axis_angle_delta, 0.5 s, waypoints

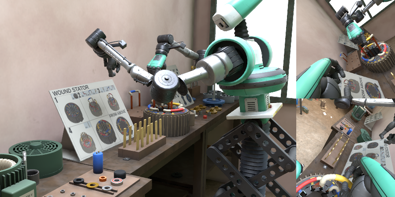R 415 77 1004, -2 -10 -100, 3 99 -10, 0, tips 18 35 106, 19 56 108, 7 44 63, -10 43 56, -22 42 51. L 513 313 1061, 6 -28 -96, -16 94 -29, 13, tips 18 -27 106, 17 -67 108, 6 -43 74, -10 -40 66, -22 -39 60. Base. Camera -332 1619 1250, 46 -87 -18, -88 -47 1

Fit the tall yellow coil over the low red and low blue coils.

right position: 0.0 0.0 -1.3; gripper: 0.0; thumb: 0.2 1.7 -1.0; index: 0.4 -1.6 -1.1; middle: 0.0 0.0 0.0; ring: 0.0 0.0 0.0; little: 0.1 -0.1 0.1
left position: 0.0 0.0 0.0; gripper: 1.3; thumb: 0.0 0.0 0.0; index: 0.0 0.0 -0.1; middle: 0.0 0.0 0.0; ring: 0.0 0.0 0.0; little: 0.1 0.0 -0.1
